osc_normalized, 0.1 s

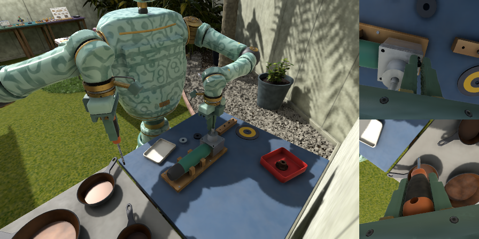R 399 -308 271, -1 -3 -100, 88 -47 1, 30. L 401 67 101, 1 0 -100, -11 99 0, 7. Base. Camera 830 -385 585, -67 46 -58, 60 80 -5

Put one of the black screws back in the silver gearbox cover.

[0.000, 0.000, 0.000, 0.000, 0.000, 0.000, 1.00, 0.001, 0.001, -0.014, 0.000, 0.000, 0.000, 1.00, 0.000, 0.000, 0.000]
